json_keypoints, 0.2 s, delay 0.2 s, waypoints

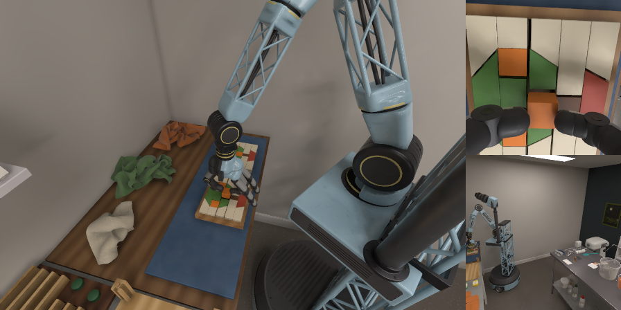R 401 274 72, -3 -3 -100, -82 -57 4, 21, tips 0 -24 158, 30 106 171, 0 20 160, -30 106 171. Camera 16 606 687, 56 -51 -65, -66 -75 3
{"arm": {"points": [404.4, 277.7, 192.0, 418.2, 286.2, 71.3, 384.1, 262.6, 72.9], "thumb": [0.0, -24.5, 158.0], "index": [30.3, 105.8, 170.8], "middle": [0.0, 20.3, 160.5], "ring": [-30.3, 106.0, 170.8]}}

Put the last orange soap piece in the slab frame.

{"arm": {"points": [404.5, 277.6, 179.3, 412.6, 281.7, 58.9, 390.3, 266.7, 59.9], "thumb": [0.0, -22.5, 156.6], "index": [30.3, 108.3, 169.3], "middle": [0.0, 16.4, 159.1], "ring": [-30.3, 109.1, 169.0]}}
